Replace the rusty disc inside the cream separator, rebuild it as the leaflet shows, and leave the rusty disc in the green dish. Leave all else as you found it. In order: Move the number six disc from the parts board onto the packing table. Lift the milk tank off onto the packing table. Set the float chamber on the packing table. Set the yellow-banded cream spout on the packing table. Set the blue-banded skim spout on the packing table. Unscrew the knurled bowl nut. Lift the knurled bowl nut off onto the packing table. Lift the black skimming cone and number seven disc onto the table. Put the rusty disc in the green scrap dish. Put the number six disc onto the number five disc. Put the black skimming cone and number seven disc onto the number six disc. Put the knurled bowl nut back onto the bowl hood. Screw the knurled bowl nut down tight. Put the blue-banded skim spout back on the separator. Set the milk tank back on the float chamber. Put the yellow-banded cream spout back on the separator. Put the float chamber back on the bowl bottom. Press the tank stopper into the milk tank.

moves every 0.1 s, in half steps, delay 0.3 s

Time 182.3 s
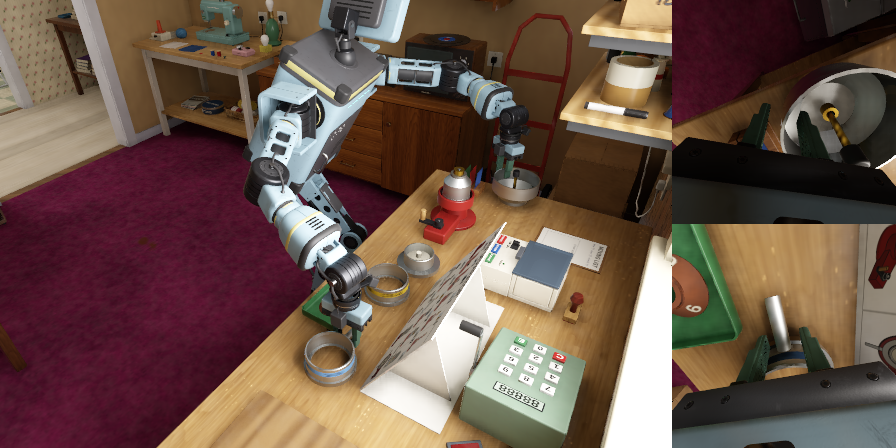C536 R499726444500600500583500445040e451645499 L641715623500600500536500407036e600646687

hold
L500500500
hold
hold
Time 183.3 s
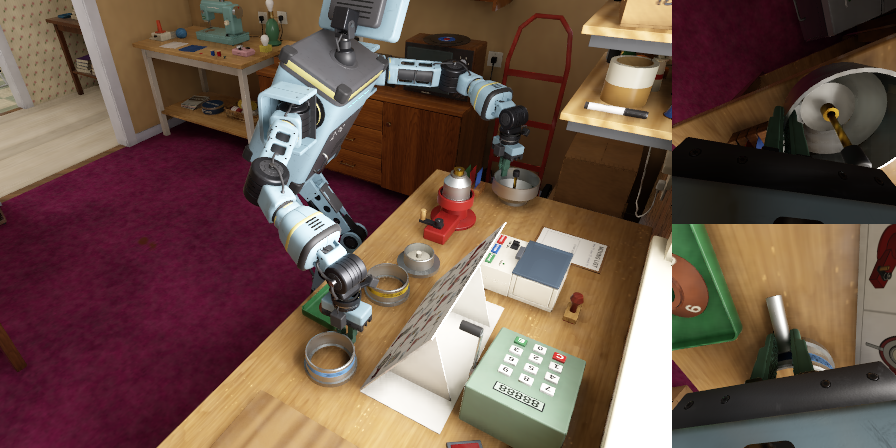C536 R499726444500600500583500445018e451645499 L641716623500600500536500407004e600647687

R513422560
R519424578
R521434587
R526442592
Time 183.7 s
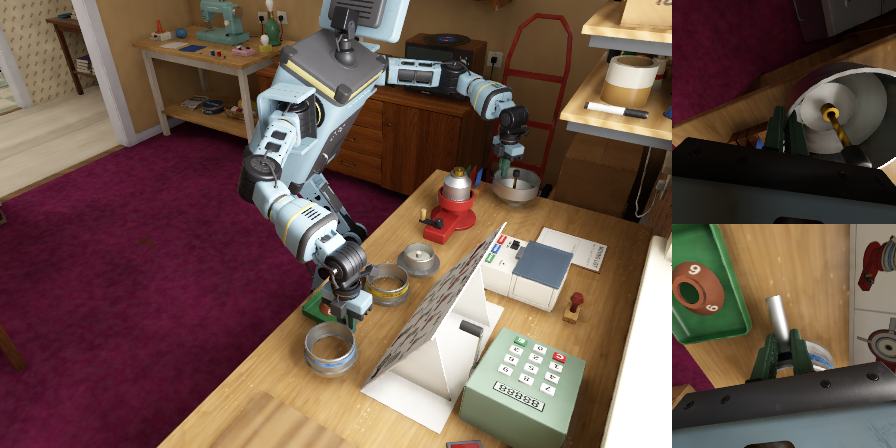C536 R500718447500600500583500444018e446643499 L641716623500600500536500407004e600647687

R531446596
R534452597
R537456596
R539458597
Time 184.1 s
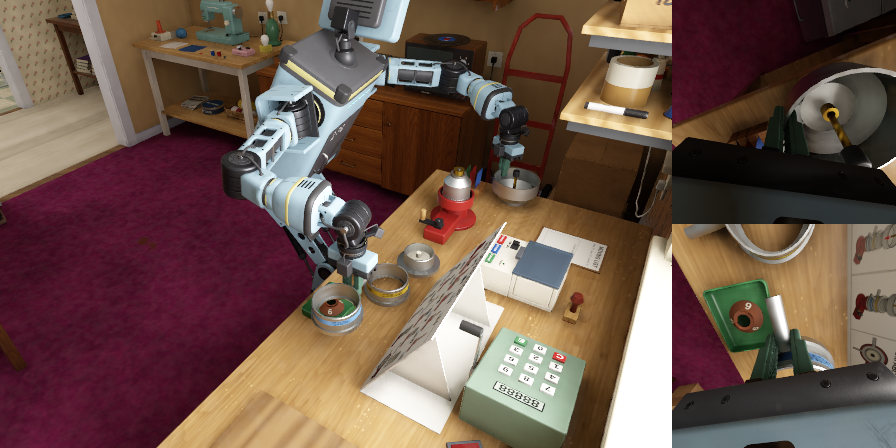C536 R504703466500600500583499444018e436641502 L641716623500600500536500407004e600647687

R543458597
R546460596
R548464597e547480487 Le500498500
R550466596
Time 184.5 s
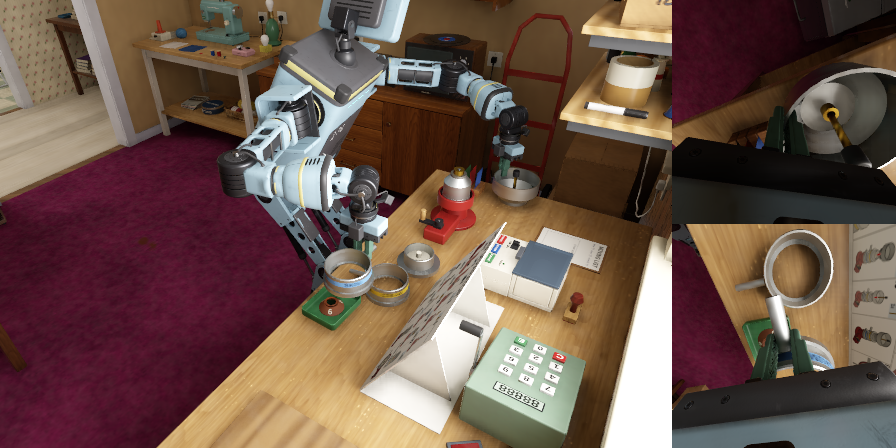C536 R512693487501600500583499444018e435640502 L641716623500600500536500407004e600647687

R553466595
R555470595
R556470592e582466496
R559472591
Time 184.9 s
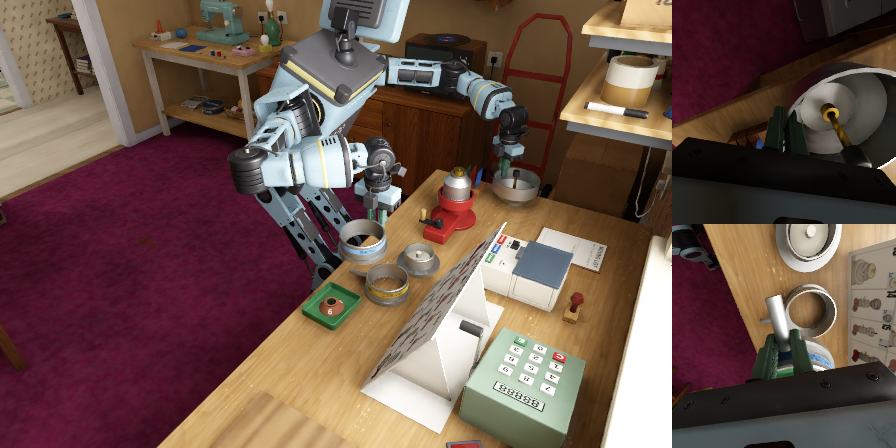C536 R522685507501600500583499444018e444637500 L641716623500600500536500407004e600646687

R562472590
R564472589
R565474587
R566478585e603468529
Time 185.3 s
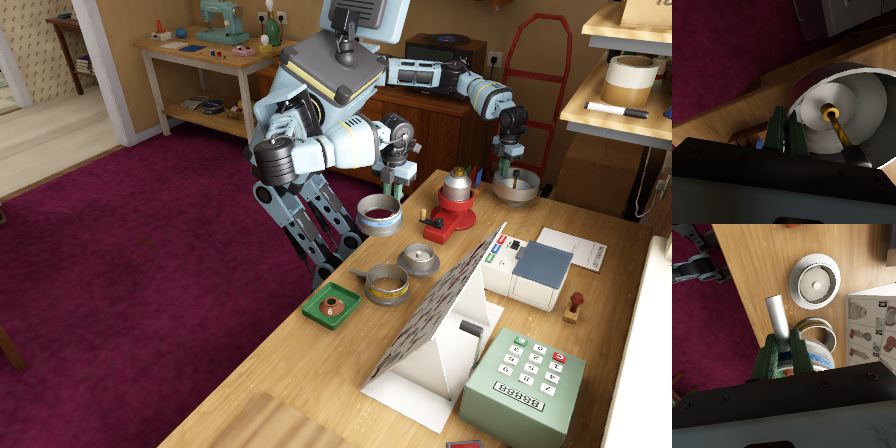C536 R534679528500600500583500444018e462630499 L641716623500600500536500407004e600647687

R569480582497500501500e605466539
R572480581e602468546
R576480583e598478551
R577482579e591480557
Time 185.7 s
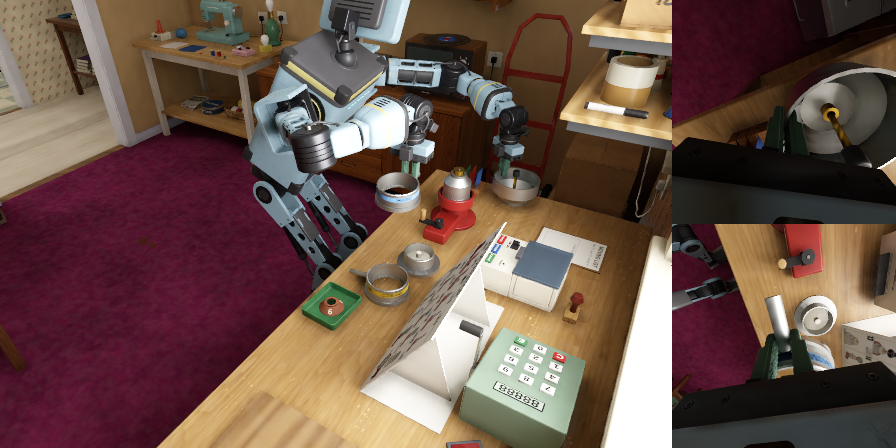C536 R548674547500600501583500444018e484624503 L641716623500600500536500407004e600647687

R578486577e588482564
R581490574e584488569 L500500500
R582490572e581492576
R586494569e575498580
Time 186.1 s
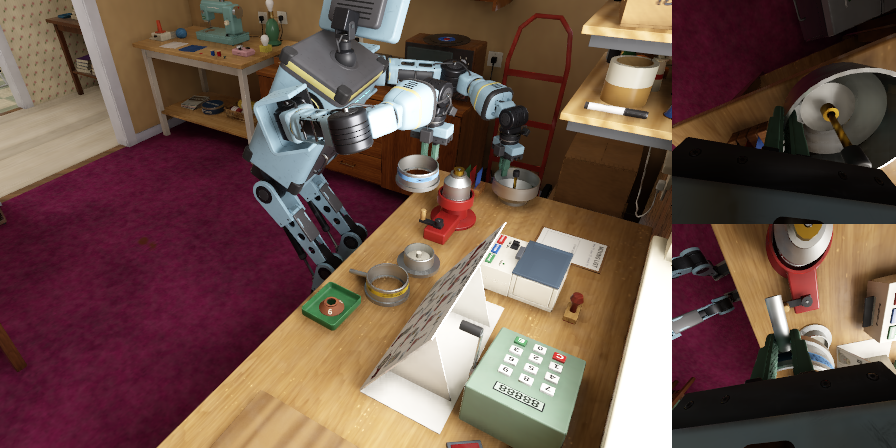C536 R564670565499600500583501444018e505618514 L641716623500600500536500407004e600647687

R586500568e568502584
R586508563e564506589
R581518554
R561526535
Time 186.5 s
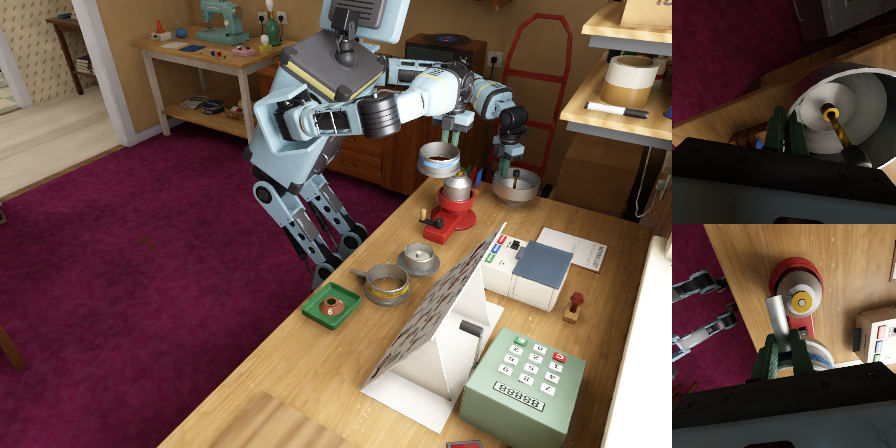C536 R581668582499600500583501444018e523617531 L641716623500600500536500407004e600647687

R534528517499500497500
R514518504
hold
hold
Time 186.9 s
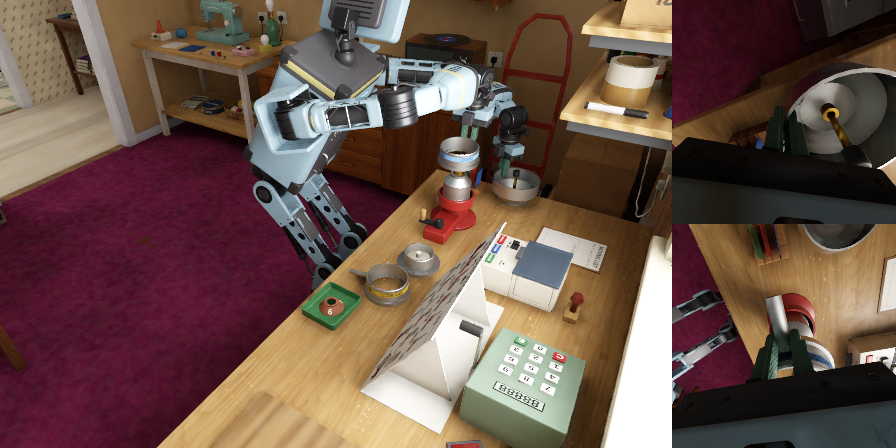C536 R598672594499600500583501445018e535620548 L641716623500600500536500407004e600646687

hold
hold
R497514497492500508500
R495534496487500514500
R498550499491498511500
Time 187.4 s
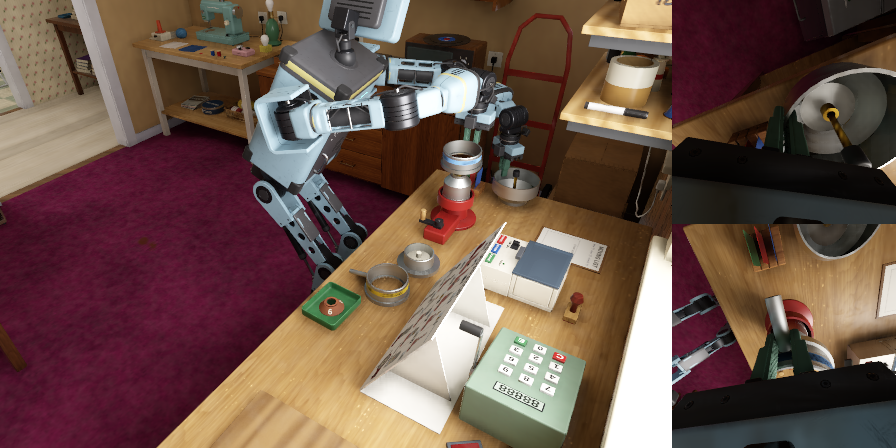C536 R600675595500600501583500444018e536622549 L641716623500600500536500407004e600646687

R500556500
R498560499e502524496
R498560499e502526496
R498560499e506532501
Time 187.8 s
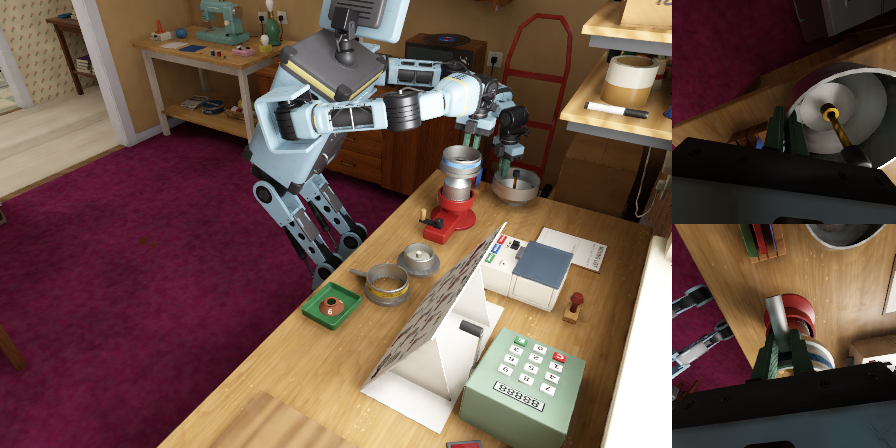C536 R599681594494600495583502445018e538625553 L641716623500600500536500407004e600646687

R500556500e504528502
R500546500e503520503
R500532500
R498522499
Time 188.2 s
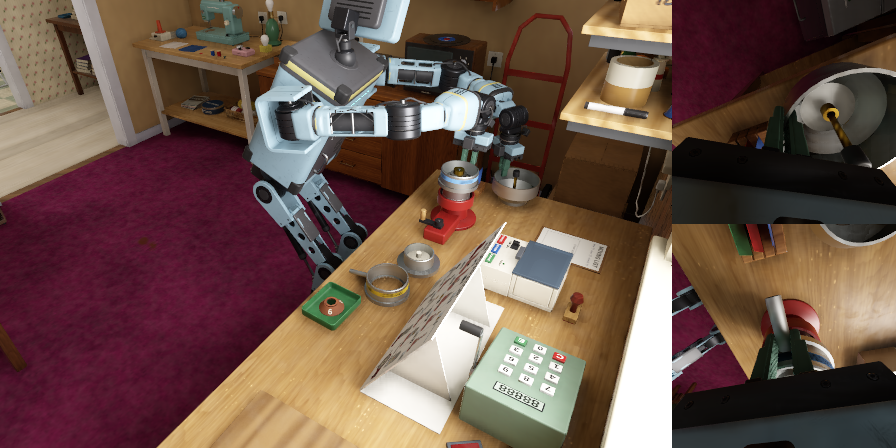C536 R599695594494600495583502445018e539632552 L641716623500600500536500407004e600647687

R500514500
R500504500
hold
hold
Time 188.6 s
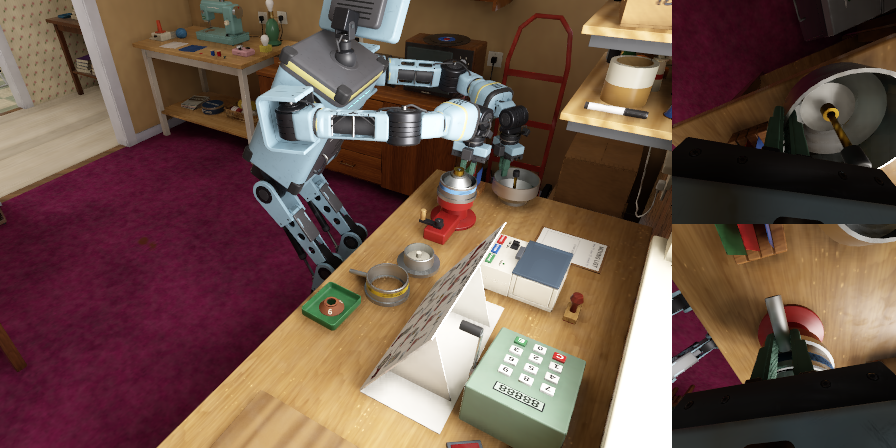C536 R599703594494600495583502445018e540636553 L641716623500600500536500407004e600647687

R498504499502500501519
hold
R500504500499500502500
hold
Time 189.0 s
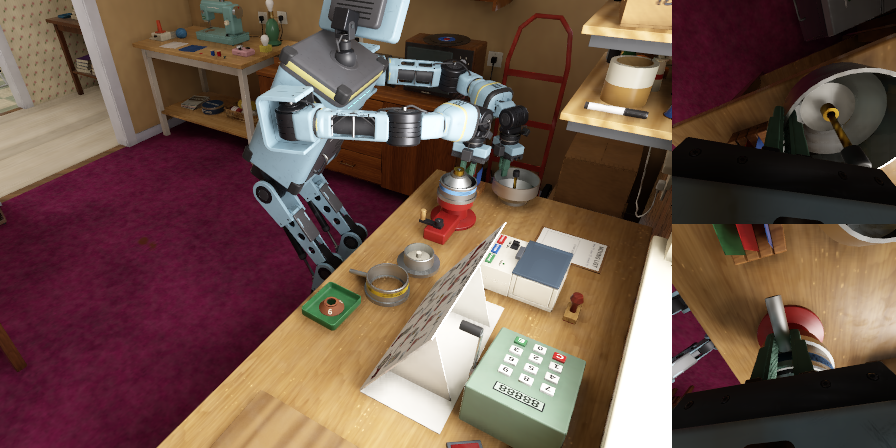C536 R599704594494600495583502445018e540636553 L641716623500600500536500407004e600647687

R500486500
R500464500
R498438499500506500500
R495416496500518500500
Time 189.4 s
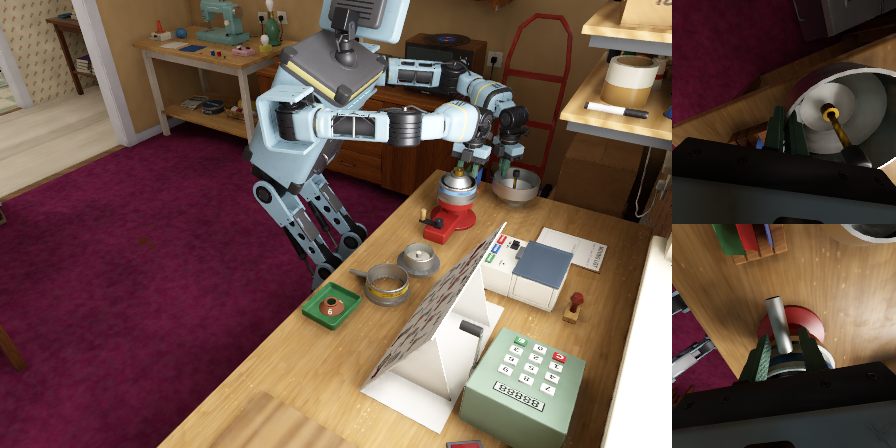C536 R599704594493600495583503445037e540637553 L641716623500600500536500407004e600647687

R486408483501532498488e483444478
R469414465501544498500e469442456 Le501498498
R452428445501550498500e457450434
R440450431502552501500e445466420
